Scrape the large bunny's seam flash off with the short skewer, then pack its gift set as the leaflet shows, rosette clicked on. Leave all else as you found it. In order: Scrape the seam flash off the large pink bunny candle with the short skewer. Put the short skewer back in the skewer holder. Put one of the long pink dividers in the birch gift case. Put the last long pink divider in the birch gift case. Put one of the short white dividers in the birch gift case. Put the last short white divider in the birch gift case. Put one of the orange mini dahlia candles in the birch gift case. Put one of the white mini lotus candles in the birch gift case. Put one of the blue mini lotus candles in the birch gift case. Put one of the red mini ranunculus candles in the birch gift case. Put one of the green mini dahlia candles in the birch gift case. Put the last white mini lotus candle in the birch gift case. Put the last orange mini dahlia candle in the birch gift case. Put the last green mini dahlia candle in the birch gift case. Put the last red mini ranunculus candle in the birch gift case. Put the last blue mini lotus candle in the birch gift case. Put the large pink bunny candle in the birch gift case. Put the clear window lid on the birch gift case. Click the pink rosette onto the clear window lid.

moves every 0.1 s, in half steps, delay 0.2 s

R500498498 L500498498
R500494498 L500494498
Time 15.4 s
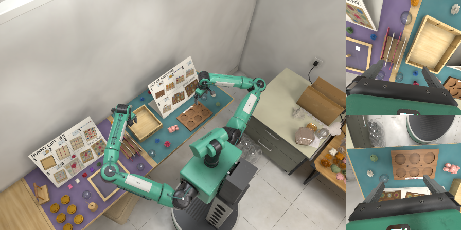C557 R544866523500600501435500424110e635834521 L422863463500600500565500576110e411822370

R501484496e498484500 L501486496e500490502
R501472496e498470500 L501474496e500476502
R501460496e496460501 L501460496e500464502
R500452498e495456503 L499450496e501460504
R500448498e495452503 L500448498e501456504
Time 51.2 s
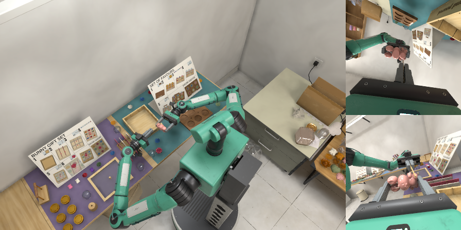C557 R473859458435500424425517564076e598857525 L461853457566506575425517564002e421867324

L495492497
L471484469
L457488452
L458494447
L459498449
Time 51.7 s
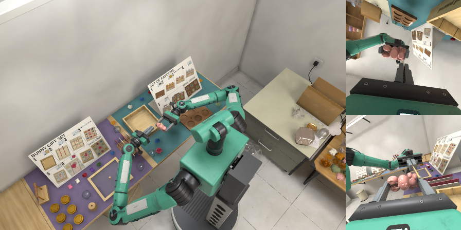C557 R473859458436500424425517563076e598857525 L457852454565508575425517564002e420865321

L462500455
L481514467e510496469
L504530479e512506481
L519546484e517518484
L523556483500500498500e521522483
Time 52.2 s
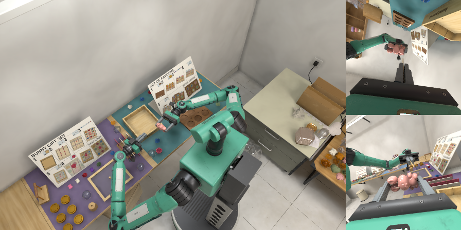C557 R473859458435500424425517564076e598857525 L450854445565508575425517564002e423863311

L520550486
L514536489
L507518492
L504506497
hold
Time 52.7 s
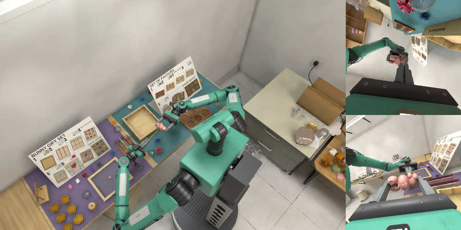C557 R473859458435500424425517564076e598857525 L454866441565507575425518564002e427868307

hold
L515498511498500502500
L526498525
L531498532498500502500
L529498533
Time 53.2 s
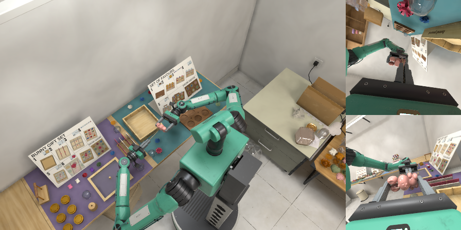C557 R473859458435500424425517564076e598857525 L457866444566508575425517564002e427868310

L529490531500500500500
L525484530504500497500
L526486525
L525490521505498497500
L527492521
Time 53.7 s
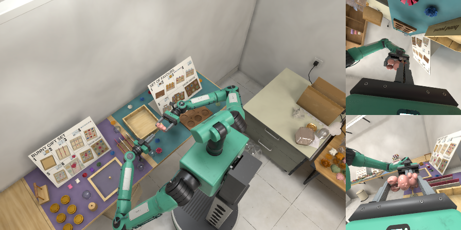C557 R473859458435500424425517564076e598857525 L463865452566507575425517564002e425871319

L524494517504498497500
L508492500504500497500
L492492483
L482490471504500497500
L481490469
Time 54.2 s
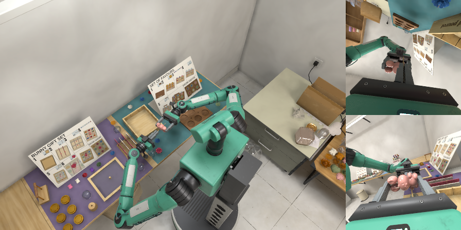C557 R473859458436499423424517563076e598857525 L467863455565504576424517563003e426873320

L482494471504500497500
L485496475
L500496492502500498500
L517496511
L526498519
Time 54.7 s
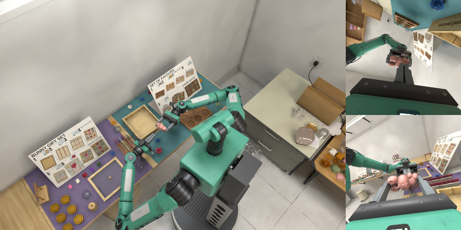C557 R473859458435500424425517564076e598857525 L463862449565501576425517564002e428873314

L529498521502500500500
L530498518
L528498515
L514498497502504498500
L498498480e505500485
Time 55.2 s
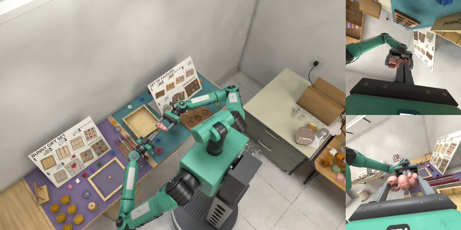C557 R474859458436500423424518563076e599857525 L468862454563500577424517562002e428875320

L487496468e505494473
L485496466504500499500e506496470
L485496468
L488496474502500498500
L502494489502502498500
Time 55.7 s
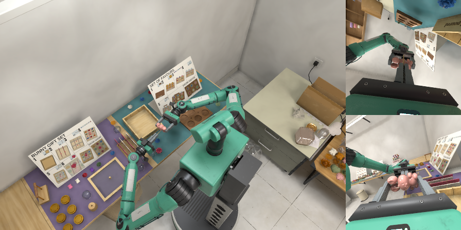C557 R473859457436500423425518563076e598857525 L466862448564498577424517563003e430874313

L518494507504504497500
L525496521
L527496523502498498500
L525494521
L522494516502498500500
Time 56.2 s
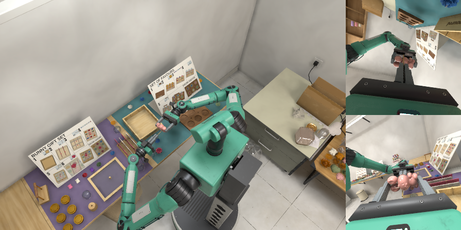C557 R473859458435500424425517564076e598857525 L469861450565496576425517564002e431876316

L508494500504500499500
L495494485
L492494483
L498494490502500498500
L501496496
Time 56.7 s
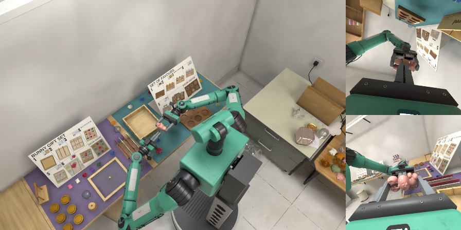C557 R473859458436500424425517563076e598857525 L471860451564494577425517563003e431876316

hold
L501496496
L495498487
L488498474504502497500
L483500469
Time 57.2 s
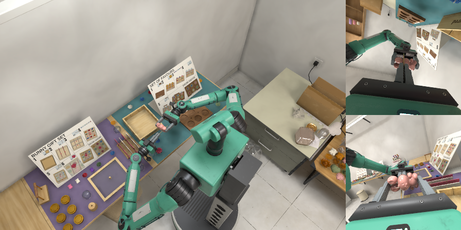C557 R473859458436499424425517563076e598857525 L470860450563494577424518563002e432876314

L486500472502500500500
L502500491502500500500
L519500510
L528500519502500498500
L531500520
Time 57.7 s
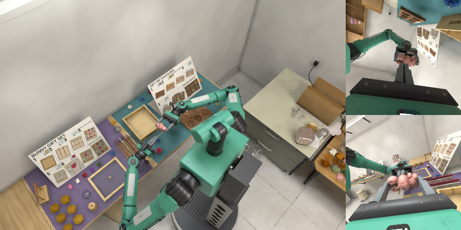C557 R473859458436500423425517563076e598857525 L468860445563492577425517564002e434877311

L532498518
L526496517502502500500
L510498500
L494496479502498498500
L485496468
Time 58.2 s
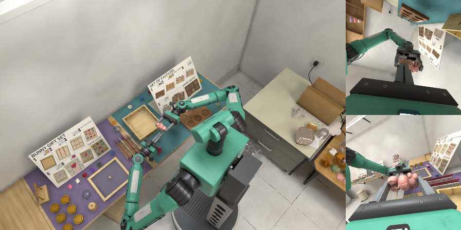C557 R473859458436500424425517563076e598857525 L475860450563490577425517564002e435880315

L485496468502500500500
L486494470504502499500
L485496468
L485504466
L481510465
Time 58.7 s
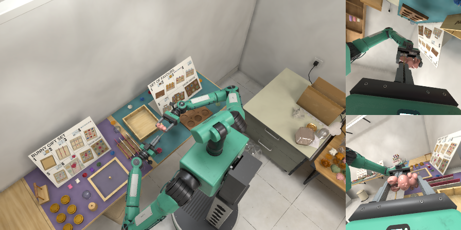C557 R473859458436499424425518563076e598857525 L471860443562489578424517563003e437878307

L474508463
L468500462
L466492476500500500500
L467484490
L459474500
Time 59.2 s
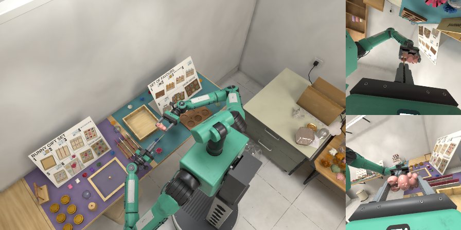C557 R473859458435500424425517564076e598857525 L464861434563488577425517564002e439875299

L447466503
L443464502
L445464499e473476510
L457470501e479480508
L471480500e487488507
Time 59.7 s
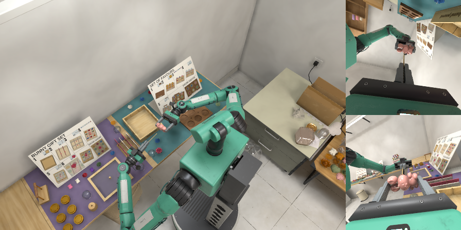C557 R473859458435500424425517564076e598857525 L449853434563488577425517564002e433871301

L485490499e495498505
hold
L502498500
hold
hold
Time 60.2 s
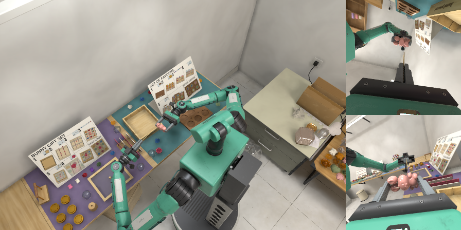C557 R473859458436500424425517563076e598857525 L445850434563488577425517564002e432869301

hold
L510496508
L519494521
L527490531
L532490536498498500500
L529490531
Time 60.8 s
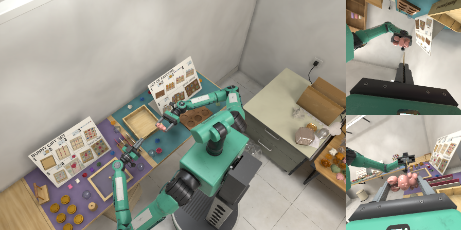C557 R473859458435500424425517564076e598857525 L448849438563488577425517564002e431870305

L523492524
L523496524
L526498529
L529498533
L531500532
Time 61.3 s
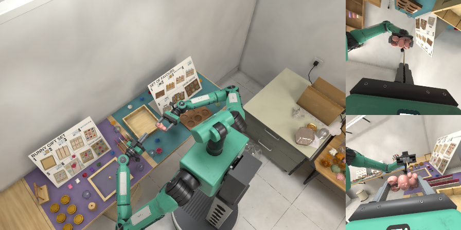C557 R473859458435500424425517564076e598857525 L455848447562489577425518563002e429872312

L530508528498500502500
L530514524
L527510521496502503500
L526504519495502505500
L526502519
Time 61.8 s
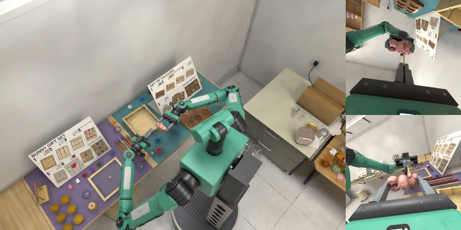C557 R473859458435500424425517564076e599857525 L463850455563491577425518564003e428875320

L522502518
L508502500496500503500
L492502481
L482502471
L481502469498502502500
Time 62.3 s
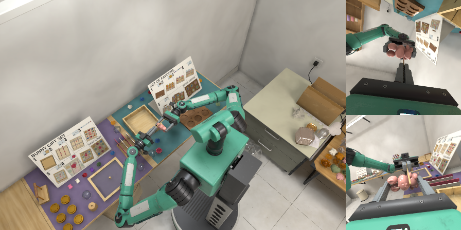C557 R473859458436500423425517563076e598857525 L465851456563494577424517563003e426873322

L481502469496502503500
L486502474
L500502492498502502500
L515500511498500502500
L523500522498500502500
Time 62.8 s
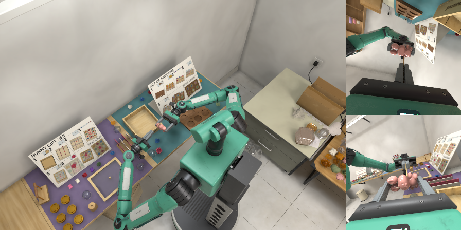C557 R473859458435500424425517564076e598857525 L462852451564496577425517564002e426871316

L525500521498500502500
L517500511
hold
hold
hold
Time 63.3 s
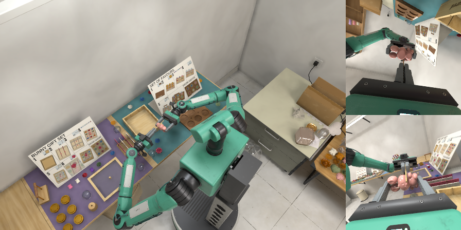C557 R473859458435500424425517563076e598857525 L466852454564497577425517563002e425871321

L512500508498500500500
L519498514
L509498502498500502500
L492498481
L481496469e496486472
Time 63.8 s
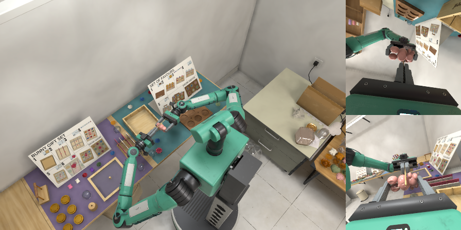C557 R473859458436500424425517563076e598857525 L468852456564498577425518563002e424871322

L483496469
L484496471498502500500
L486496474
L502496491
L519498510498500502500
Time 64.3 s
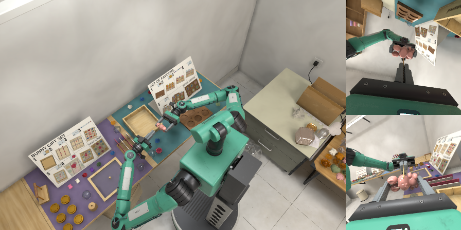C557 R473859458436500424425517563076e598857525 L463851448564500576425518563002e424868315

L526498519
L527498521
L527498521
L522500518498500502500
L508500498
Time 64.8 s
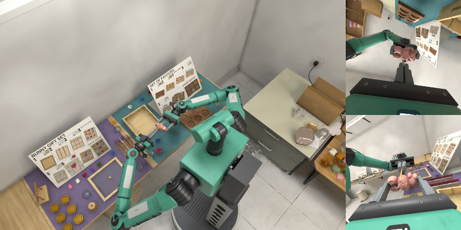C557 R473859458435500424425517564076e598857525 L468851453565501576425517563002e423868320

L492500481498500502500
L484500471
L481500469498500502500
L481500469496502503500
L486500474
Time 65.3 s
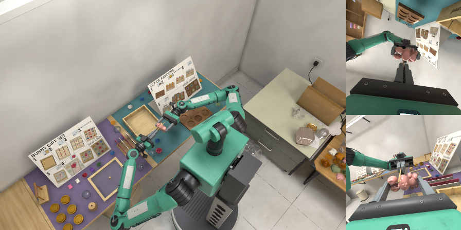C557 R473859458435500424425517564076e598857525 L467851450565503576424517563002e423866316

L500502492
L517502511498500502500
L525502521
L525500523
L525502523498500500500
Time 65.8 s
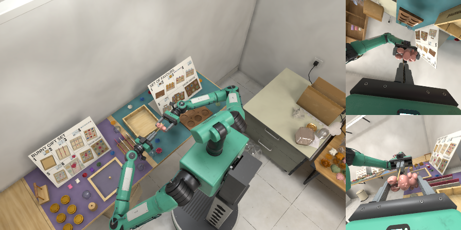C557 R473859458435500424425517564076e598857525 L468852450565505576425517564002e422865316

L522500518496500503500
L508502500
L490502482498500502500
L482502471
L480500472
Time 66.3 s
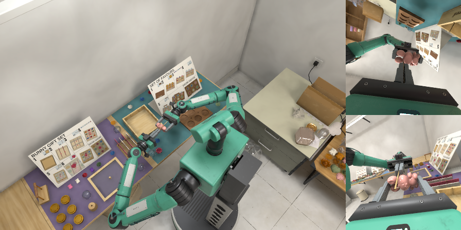C557 R473859458435500424425517564076e598857525 L470853451565507575425517564002e421864319

L480500472
L481498475
L487486486
L492476500
L491480514
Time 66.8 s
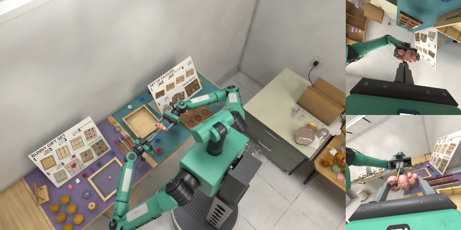C557 R473859458436500424425517564076e598857525 L465851445565508575425517563002e422863312

L484492524
L479500525
L480504521
L493508518
L509510514
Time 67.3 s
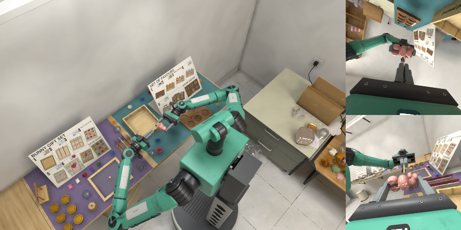C557 R473859458435500424425517563076e598857525 L461850451565508575425517564002e420863317

L512506508
hold
L502498500498500500500
hold
hold
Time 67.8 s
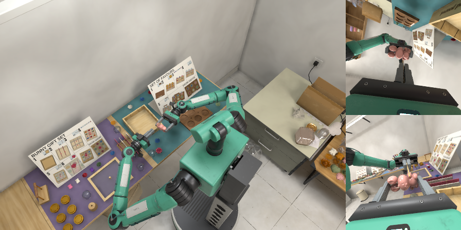C557 R473859458436500424425517563076e598857525 L462852453565508575425518563002e420864320

L510500508500500502500
L517502521498500502500
L520502527
L517502523498500502500e490492529
L505502503498502502500e492490510
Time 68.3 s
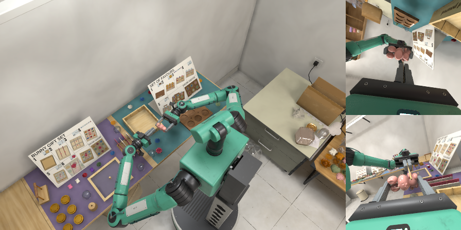C557 R473859458435500424425517563076e598857525 L465852457565509575425518563002e419864324

L489500484496502503500e498492488
L478502474e501494477
L478502472498500502500
L478502474
L481502477498500502500
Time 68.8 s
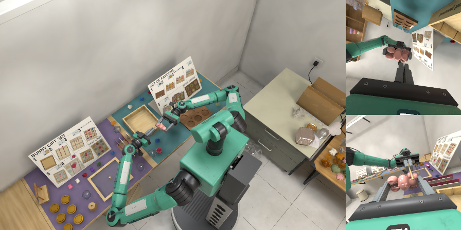C557 R473859458436500424425517563076e598857525 L461853453566512574425517564003e418862321

L497504495496500503500
L511502514
L520502527
L520502528498500502500
L522500526
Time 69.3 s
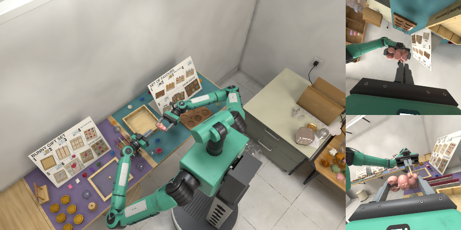C557 R473859458435500424425517564076e599857525 L462854455566514574425517563003e418861322

L517500521
L503498505498500500500
L487498486
L477498476498502502500
L476500474
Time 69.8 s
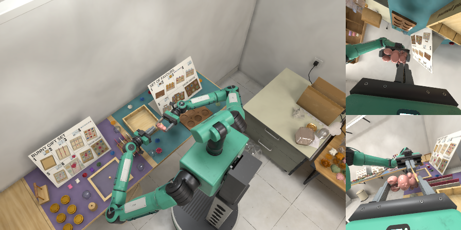C557 R473859458436500424425517563076e598857525 L462854457566516574425518563002e417861325

L477500476
L477500476498500500500
L476492474
L474486473
L471488467502500500500
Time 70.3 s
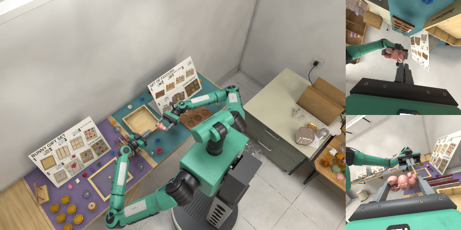C557 R473859458435500424425517563076e598857525 L455854451566517573425518564002e417859319

L470496461
L480514463
L492530471
L499534476
L501530477
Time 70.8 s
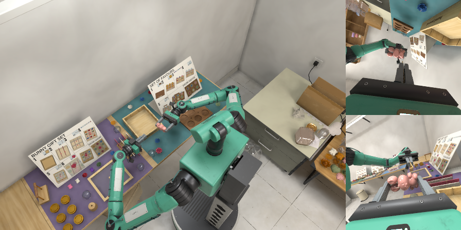C557 R473859458436500424425517564076e598857525 L450856443566516573425517564002e420858310

L503520485
hold
hold
hold
hold
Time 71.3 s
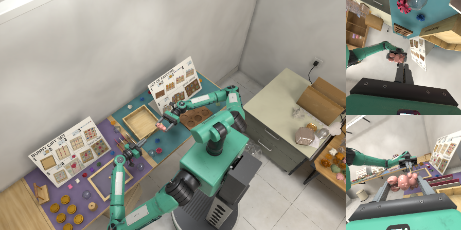C557 R473859458435500424425517564076e598857525 L450861440566516573425517564002e422859307

L513512501498500502490
L523526501496500503500
L527530503495502503500
L526526505
L526516515498500502500
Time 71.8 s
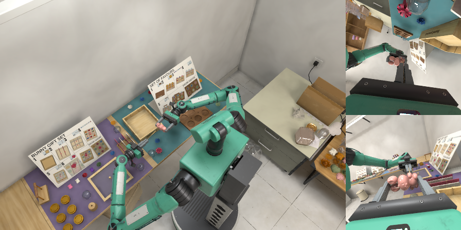C557 R473859458435500424425517564076e598857525 L454866441566519572425518564002e422860308

L528506525498500502500
L531498532e489504537
L531496532e489504537
L529490531502500500500e493508534
L525484530504498497500
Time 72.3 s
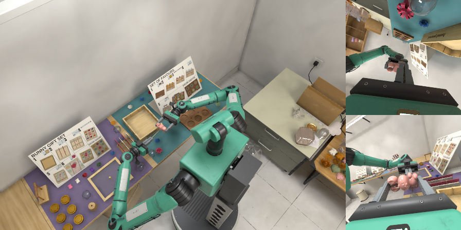C557 R473859458435500424425517563076e598857525 L461867449566521572425518564002e420862315

L520484528504498497500
L520492527504498497500
L522496526505500497500
L519496523
L503494505504500497500
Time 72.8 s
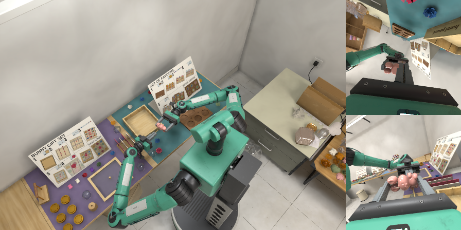C557 R473859458435500424425517563076e599857525 L466865456566517573425517564002e420865323

L487494486
L478494474504500497500
L476494472
L476494474504498497500
L479496478
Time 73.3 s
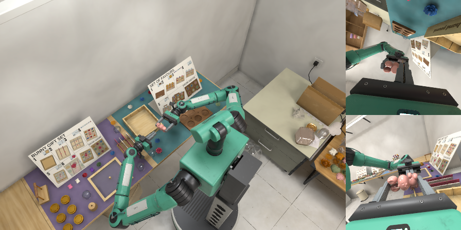C557 R473859458435500424425517564076e598857525 L462864452566515574425517564002e421866320

L487496484
hold
hold
hold
L508496511
